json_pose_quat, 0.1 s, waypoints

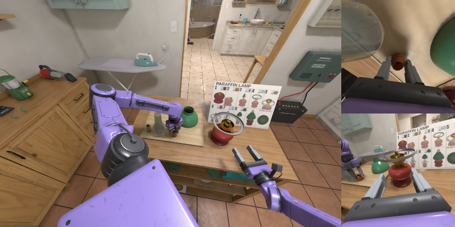R 546 104 140, 40 91 -8, 91 -40 0, 70. L 362 433 43, 0 0 -100, 100 -6 0, 38. Base. Head 57 46. Camera 95 68 688, 38 58 -72, 83 -55 0
{"right": {"position": [0.546, 0.104, 0.140], "rotation": [0.369, -0.617, -0.401, -0.567], "gripper": 0.070}, "left": {"position": [0.362, 0.433, 0.043], "rotation": [0.000, 0.729, 0.684, 0.000], "gripper": 0.038}, "base": [0.000, 0.000, 0.000], "head": [0.988, 0.801]}

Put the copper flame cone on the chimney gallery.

{"right": {"rotation": [0.369, -0.619, -0.402, -0.564]}, "left": {"position": [0.362, 0.433, 0.058], "rotation": [0.000, 0.726, 0.687, 0.002], "gripper": 0.028}, "head": [0.985, 0.800]}
